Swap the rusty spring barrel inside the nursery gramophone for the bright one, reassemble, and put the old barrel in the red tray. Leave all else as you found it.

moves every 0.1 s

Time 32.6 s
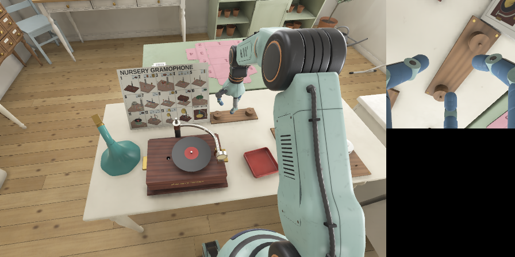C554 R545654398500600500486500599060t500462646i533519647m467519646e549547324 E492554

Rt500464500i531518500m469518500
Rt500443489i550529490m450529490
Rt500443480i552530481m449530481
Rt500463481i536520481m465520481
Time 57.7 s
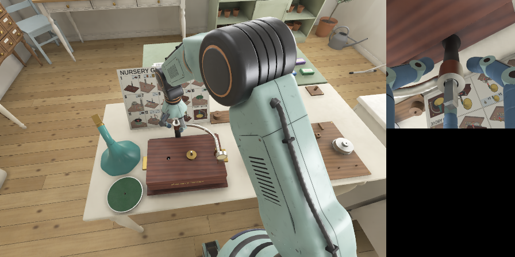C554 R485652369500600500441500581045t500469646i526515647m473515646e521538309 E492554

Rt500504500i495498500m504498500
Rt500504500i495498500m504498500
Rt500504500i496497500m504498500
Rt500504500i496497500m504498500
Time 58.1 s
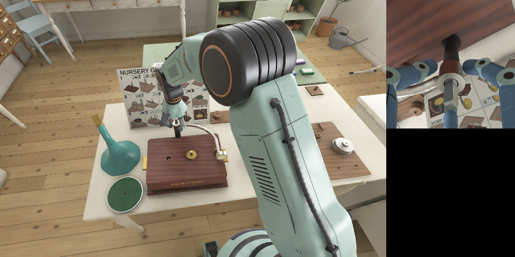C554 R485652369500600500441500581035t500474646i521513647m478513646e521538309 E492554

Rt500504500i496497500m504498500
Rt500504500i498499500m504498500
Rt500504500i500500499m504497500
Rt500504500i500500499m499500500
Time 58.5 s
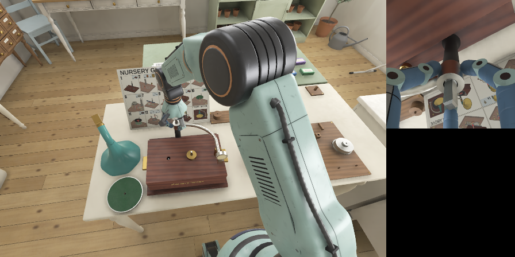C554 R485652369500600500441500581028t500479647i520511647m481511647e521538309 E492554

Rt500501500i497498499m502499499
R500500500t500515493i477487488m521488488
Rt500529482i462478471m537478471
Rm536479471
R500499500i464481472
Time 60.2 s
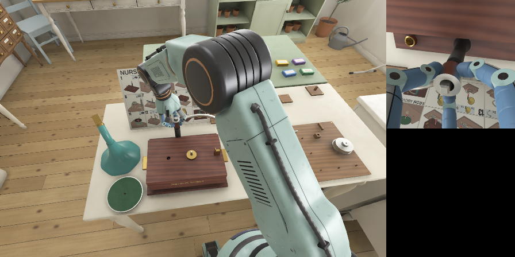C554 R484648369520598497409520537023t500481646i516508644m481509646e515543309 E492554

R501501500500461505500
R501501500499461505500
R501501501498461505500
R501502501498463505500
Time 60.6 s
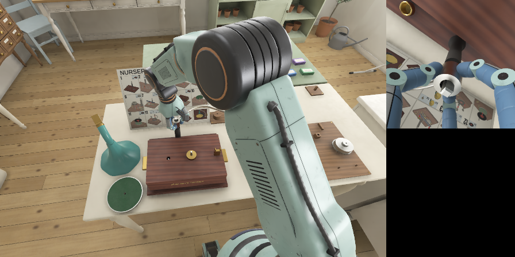C554 R484649368509599505404510474022t500481646i516508644m481509646e518537307 E492554

R500501501498471504500
R500501501499479502500
R499501501500488501500
hold
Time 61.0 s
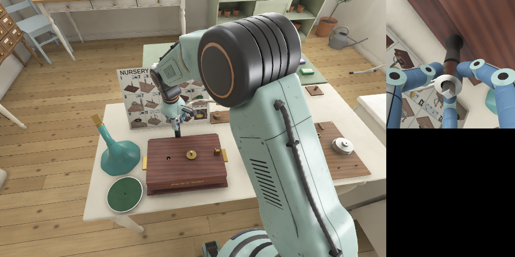C554 R485649369505600505414506450022t500481645i516508644m481509646e520536306 E492554

R499500501500499500500i457480461
hold
hold
R500500500500500500500
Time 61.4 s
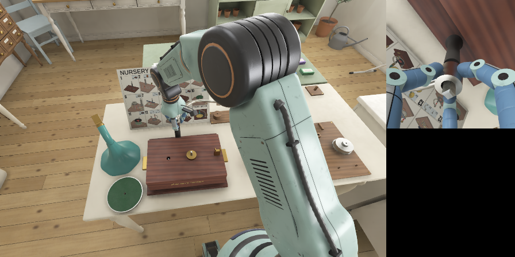C554 R485649369505600504414506450022t500482645i516509644m481509646e520536307 E492554

hold
hold
hold
R499500500t499532477i462481469m542478463
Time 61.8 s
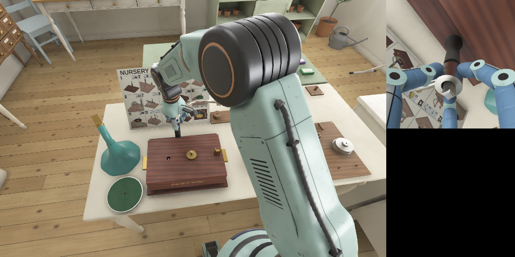C554 R485649368504600504414506450022t500482645i515509644m481510646e520536307 E492554

R498500501501500500500t500515492i482491490m521489489
Rt500499500i500500501m500500501
R498498500t500498500i502501500m498501500
R498488500t500496500i503503500m496502500
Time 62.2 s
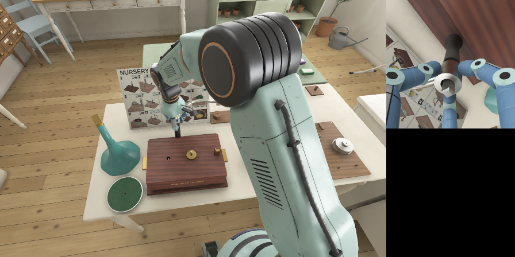C554 R484648368504600504414506450028t500478646i518509645m479510647e520536306 E492554

R498476500t500488500i511508500m490507499
R499465497501504500500t500486500i514509501m490507500
R501463494501511500500i510506501m493505500
R506474485500527500500t500496501
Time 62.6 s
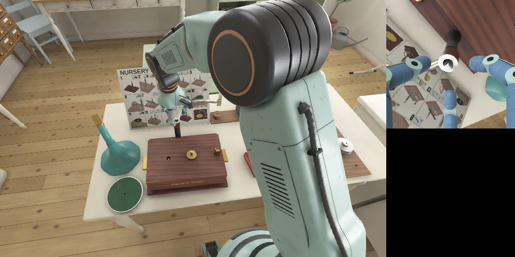C554 R484634367504600505408506461054t500464646i530517646m470517646e523530301 E492554

R512489478500542501500t500501500
R514499476500550502500
R513504477501551502500t500501500
R512506478501551501500
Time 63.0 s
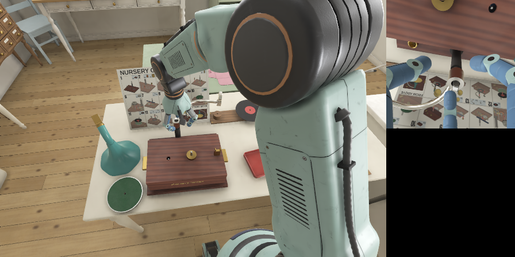C554 R490634356505600503406503533054t500465646i530517646m469517646e527524295 E492554

R512507479500550501500
R512508480500552502500
R511509481501552502500
R511511480501551502500
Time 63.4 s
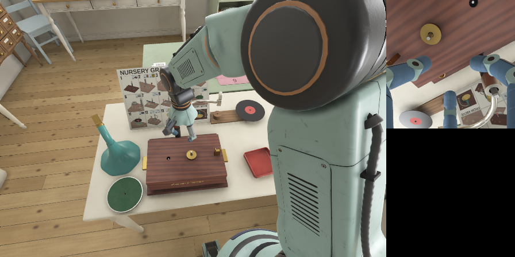C554 R495638347503600501456501590054t500465647i530517646m469517646e530520291 E492554

R511513480500550502500
R511515481500549502500
R511516482501545501500
R508516487500535501500
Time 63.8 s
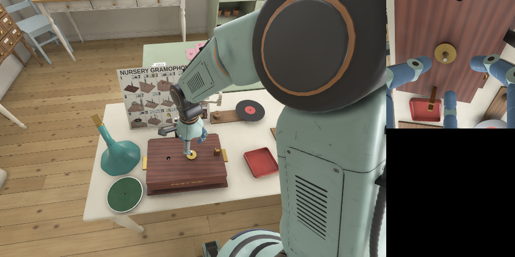C554 R500644339500600500524500597054t500465647i530518646m469517646e532519289 E492554

R505515492500525501500
R502509497500513500500
R500503499500505500500
hold
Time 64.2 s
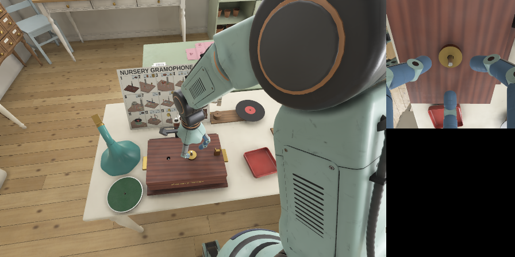C554 R501647338500600500541500591054t500465647i530518646m469517646e532519290 E492554

hold
R500508500500499500500
R500517499
R500523499
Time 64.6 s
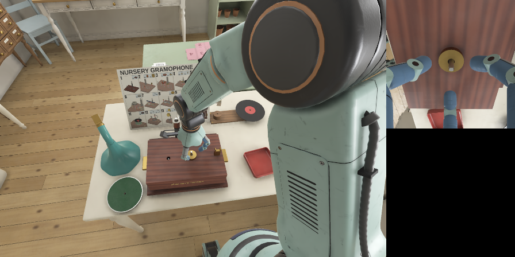C554 R501652338500600500540500592054t500465647i530518646m469517646e530521292 E492554

R500525500
R500523500
R500517500
R500509500
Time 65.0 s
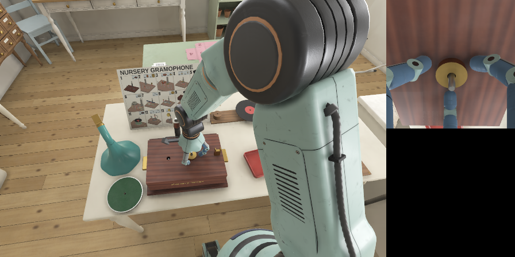C554 R501661338500600500540500592054t500465647i530517646m469517646e527526298 E492554

hold
hold
hold
Rt500506500i496498501m505498501
Rt500512500i490495500m510495500
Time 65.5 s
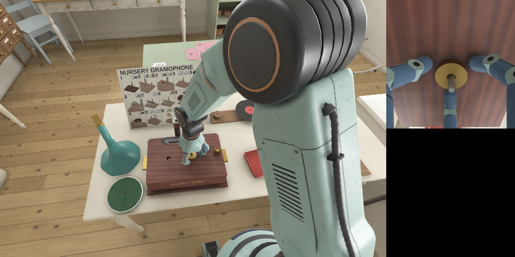C554 R501661338500600500540500592050t500468647i529517647m471516647e527526298 E492554

Rt500512500i490494500m510495500
Rt500511500i489494500m511494500
Rt500501500i496497500m501499500
Rt500511495i487492493m514492493
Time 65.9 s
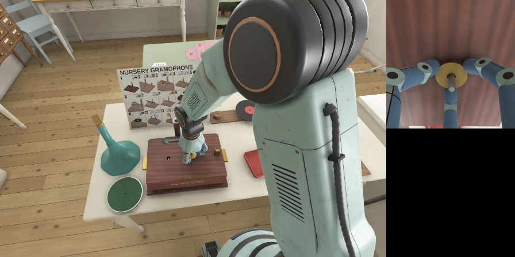C554 R501661338500600500540500592035t500476648i522513648m477513648e527526298 E492554

Rt500523487i473484482m528484482
Rt500531481i464479472m537479472
hold
Rt500529483i465479474m536481474
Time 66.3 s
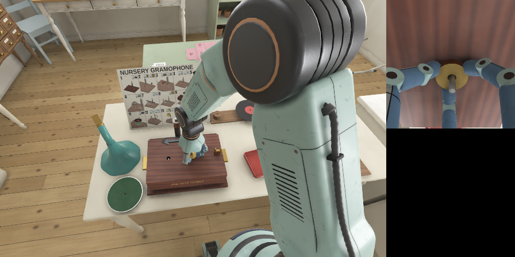C554 R501661338500600500540500592030t500478646i521513646m478509645e527526298 E492554

Rm536483475
Rm536484475
hold
R500498501
R500489500t500528484i466478475m536485476
R500478500
R501467500
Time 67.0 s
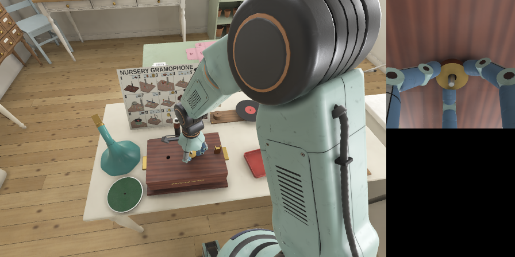C554 R501657338500600500540500592030t500479646i522513646m479510645e529524295 E492554

R501461500t500526485i467479475m534486478
R500456500500500500500i466480475m532486479
R499455500t500526486i465481476m531485480
R500456500m530484481
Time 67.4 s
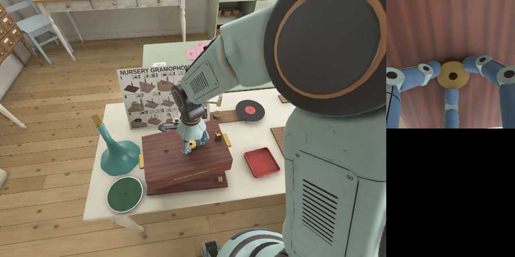C554 R501639338500600500540500592030t500479646i524511647m482512645e534516285 E492554

R501458498500501500500t500526485i462482473m530483480
R505468485500504500500i463482474m529483480
R510478471500508500500
R519483465500511501500
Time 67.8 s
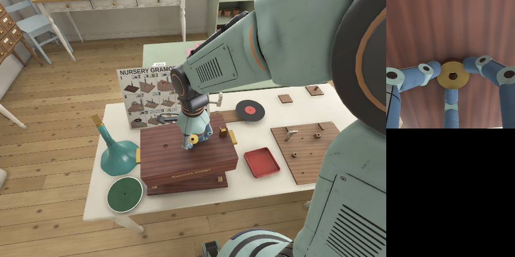C554 R503626331501600501545499589030t500479646i524511647m482512645e541510273 E492554

R527484467500513501500i462482473
R534486473499515500500
R538487478499516500500
R542488483499518500500
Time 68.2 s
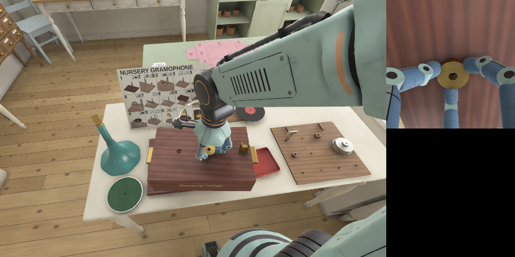C554 R517620319500600500563500577030t500479645i524512647m481512645e551506258 E492554

R543489488500518500500
R545492493500519500500
R546494497500519500500
R547497501500520500500t501526485i461482472m530484481
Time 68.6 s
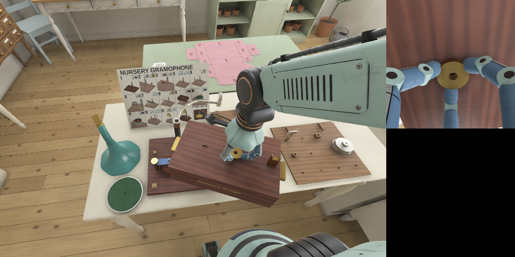C554 R536617315499600500582500557030t500479645i524512647m481512645e555505246 E492554

R546500505500520499500
R545504508500520499500
R545507512500520499500t501526486i462482473
R543511515500520499500
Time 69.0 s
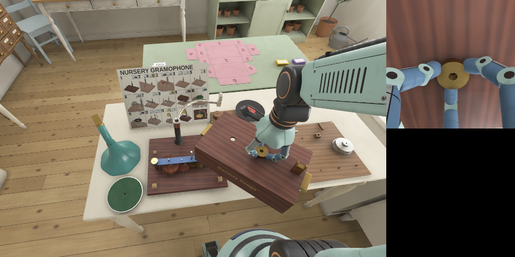C554 R556619319500600500596500530030t500479645i523512647m481512645e553505249 E492554

R540515518500520500500
R537519521501519500500t501525486i463482474m530484481
R534524523501519499500t501524486m529485482
R528528525501518499500
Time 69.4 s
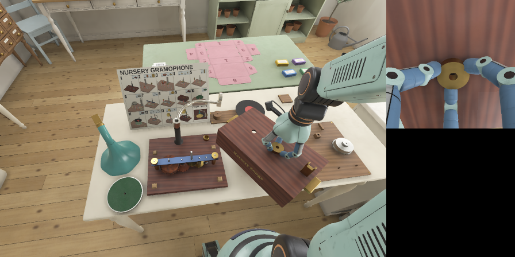C554 R572628327499600500600501501030t500479645i523513647m481512645e555507265 E492554

R522530526501517499500t501524487
R517533527501516499500
R512535527501515500500
R508535526501514500500
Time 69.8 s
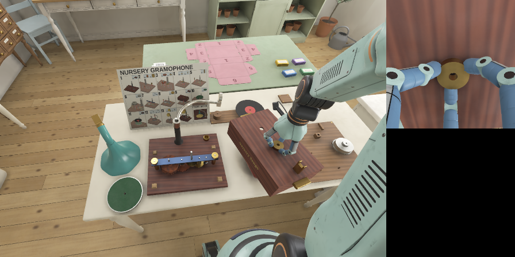C554 R579642338500600500597500476030t500479645i523513647m481511645e562514284 E492554

R505532523501512500500
R501526518501508500500
R499518513501505500500t501524487i463482474m529486483
R500509507t501523487
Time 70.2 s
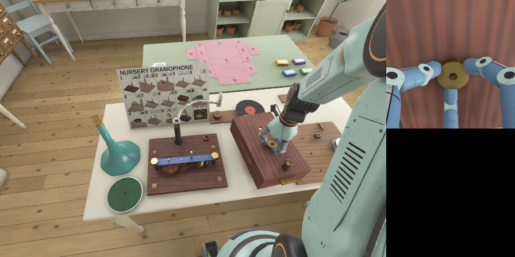C554 R580654346500600500593500463030t500479645i523513647m481512645e565521297 E492554

R500502502t501523487m528486483
Rt501523488
Rt501523488
Rt501523487i463482473
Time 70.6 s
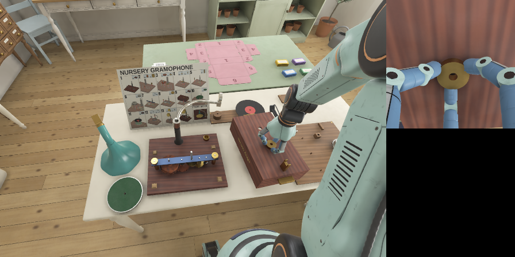C554 R580655346500600500593500463030t500479645i523513647m481512645e565522298 E492554

R500501500501501499500t501523488m528486484
R500503500502502499500t501523488i464483474
R499504499t501523487i463482473
R499503499502502500500t501523488i464482474
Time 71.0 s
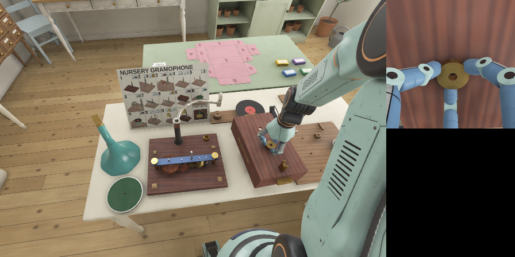C554 R580656346501600501592500461031t500479645i522513646m480511645e565522299 E492554

R499503499t501523488
R499504499501501499500t501523488m529487483
R499504500502502499500t501522488
R500503500t501522489i465482475m529488484
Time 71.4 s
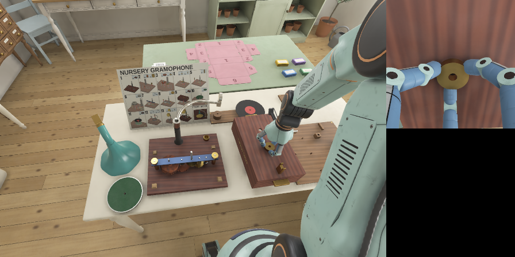C554 R580659346502600503591500459031t500479646i522513646m480511646e565523300 E492554

R500503500502501499500t501522489
R499504500501501499500t501522489i465482474
R499504499501501500500t501522488i465482475m528488484
R500504500502501500500t501521489i466482476m528488485
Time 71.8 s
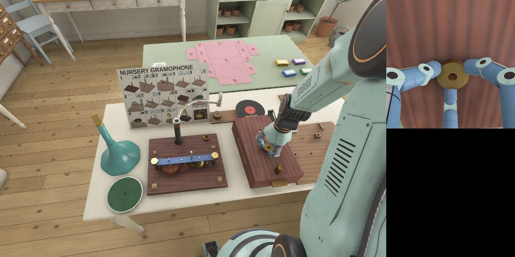C554 R580661346502600504591500458031t500479646i522513646m480511646e565524301 E492554

R500504499t501521489i466483476m527489485
R499503499501501499500t501521489
R499503500t501521490m527489486
R499503500501501500500t501520490
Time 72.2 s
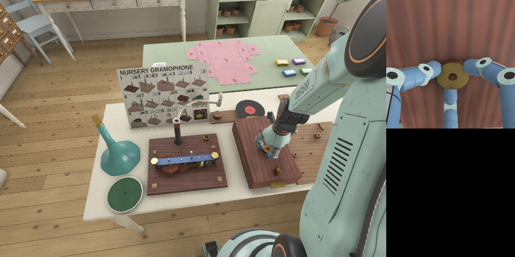C554 R580664346503600505590499456031t500479646i522513646m480511646e565525303 E492554

R500503500t501520490
R500503500t501520490i467483477m526490486
R500503500t501520490m526490487
R500503500t501519490i468483478m525491487
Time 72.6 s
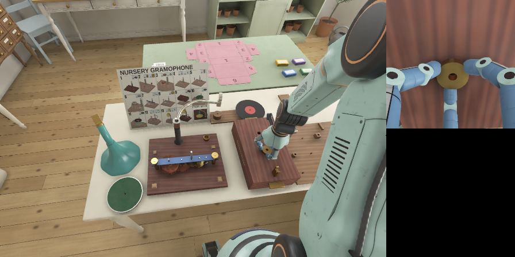C554 R580666346503600506590500456031t500479646i522513646m480511646e566527304 E492554

R500502500t502519491m525491488
R500498500t502519491
Rt502520490i467483477m525491488
Rt502520490i466482476
Rt502520490i467483476
Rt502520490i467483477
Rt502519490
R500500499t501514494i476487486m518493493
Rt500504498i492496497m506498498
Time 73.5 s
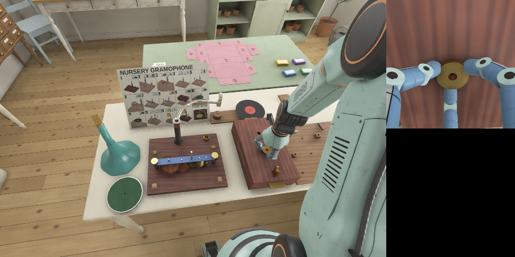C554 R580666346503600506590500456031t500478646i522513646m480511645e566527305 E492554

Rt500499500i501501500m499501500
Rt500497500i502502500m497502500
R499497500500500500500t500494500i504503500m495503501
R499486500t500488500i508505500m490506501
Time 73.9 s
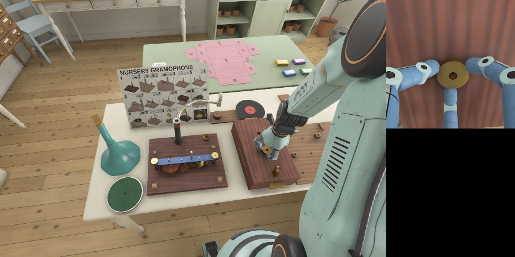C554 R580666346503600506590500456038t500475646i525515647m477513646e566526304 E492554

R494475500500501500500m492505501
R476472497500506500500t500494500i503501499m495503500
R458475496499512500500i500499500
R446482495498516501500i499499500
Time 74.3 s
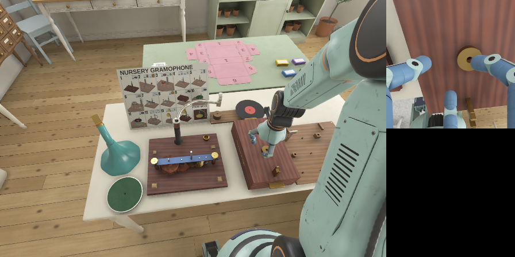C554 R569655345504600505585500447054t500465646i531518646m470517646e559519296 E492554

R441490494498518502500
R439495494499519502500
R438498494499519502500
R441502494498517502500
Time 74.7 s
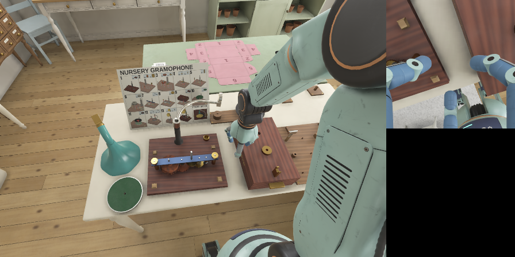C554 R543651342503600502568500426054t500465646i531518647m470517646e548517292 E492554

R447507494498515502500
R461512496499511502500
R476514498500506502500
R489509499500503501500
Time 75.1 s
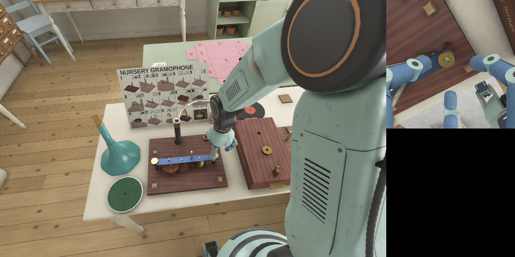C554 R526656340501600500554500416054t500465646i530518647m470517646e540520295 E492554

hold
hold
R501502500i499499500
R500512501500500501500t500504500i496497500m504498500
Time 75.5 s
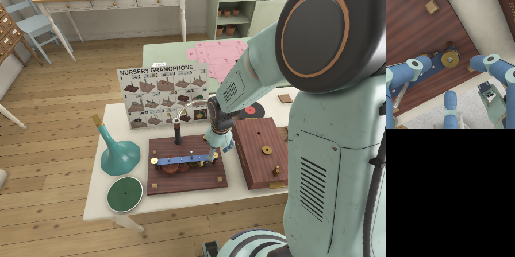C554 R525657340501600500554500416054t500465646i530517647m470517646e540521296 E492554

R500522501
R500524501t500504500i495498500
R500522500t500504500i496498500m504498500
R500513500t500504500m504498500
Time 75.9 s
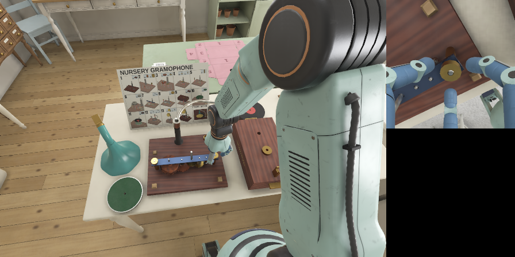C554 R525666340500600500554500416044t500470646i525515647m474515646e538526303 E492554

R500504500t500510497i487492495m513493496
R500500500500500501500t500502500i499499500m502499500
Rt500512495i484491492m515491493
Rt500497502i505503502m495502502
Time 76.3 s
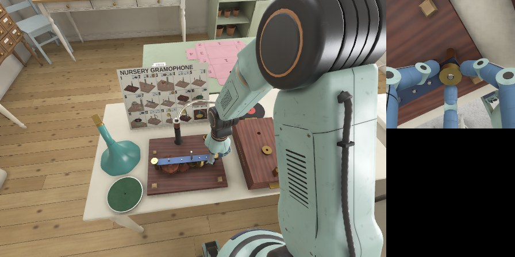C554 R525667340499600500554500416027t500477645i518510645m482511644e538527304 E492554

Rt500501502i504502502m500500502
R499499500500499500500t500498502i500500501m499501502
R499500500500498500500t500508497i488493495m511494496
R500500500500497500500t500515493i479488489m519489489
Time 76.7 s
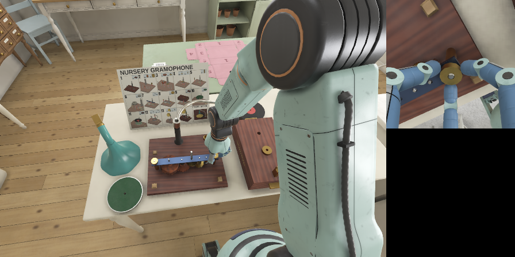C554 R525667340499600500555500416025t500479646i519511645m484510645e538527304 E492554

R500500500500497500500t500503501i502501501m501499501
R500499500500496500500t500502500i496497499m503499500
R500499500500491500500t500507497i490493495m510495496
R500501500500472500500t500509495i486491493m513493493
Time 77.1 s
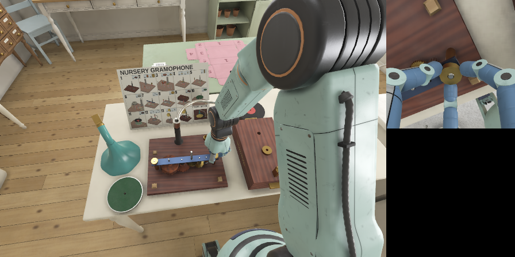C554 R525667340499600500562500421023t500480646i517511646m485509645e538527304 E492554

R500500500500452500500
R499500500500443500500t500509496i487491493
R499500501500442500500t500511495i485490492m514492492
R499499501500441500500t500512494i483488490m516490490
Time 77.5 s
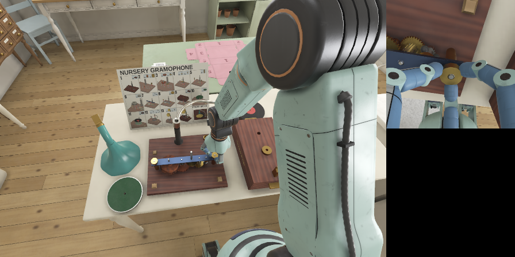C554 R525667340500600500599500488021t500481645i517511645m486509645e537527304 E492554

R499499500500441500500t500513494i483487489m517490489
R499499500500441501500
R498499500500442501500
R498499500500441500500t500512494m517489489
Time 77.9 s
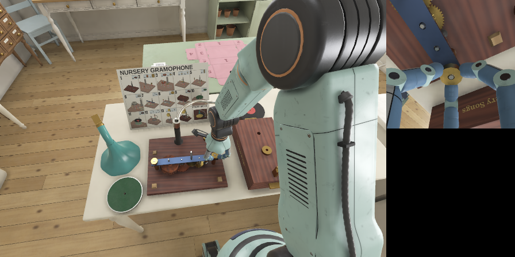C554 R525667340500600500572500570021t500482645i516511645m485510645e537527303 E492554

R498499500500442500500
R498499500500441500500
R498499499500441500500
R498499499500441500500
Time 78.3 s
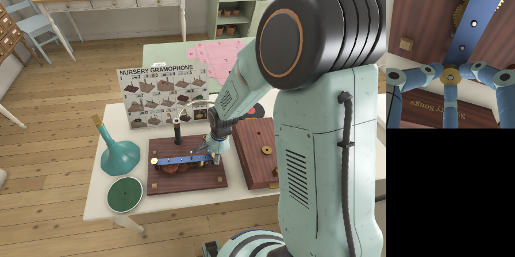C554 R525667341500600501492499600021t500481645i515511645m485509645e537527303 E492554

R499499499499441500500i485486490m519490488
R499499498499441500500
R499499498499441501500
R499499498500441501500
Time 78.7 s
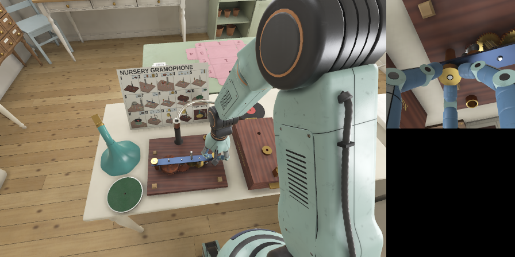C554 R525667341500600500424500565021t500481645i515510645m485508645e538527303 E492554

R499499498500442500500
R500499498500442500500
R500499498500442500500
R500498498500440500500
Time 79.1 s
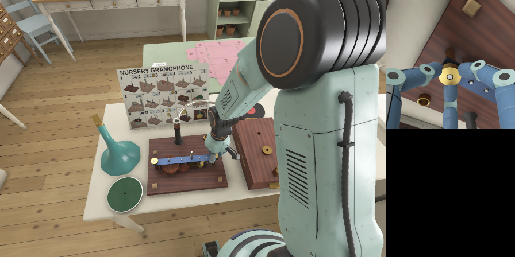C554 R525667341499600500401499484021t500480645i516510645m485508645e538527303 E492554

R500498499500441500500
R500499499500442500500i485487491m518491490
R501498499500441500500
R501498499500441500500
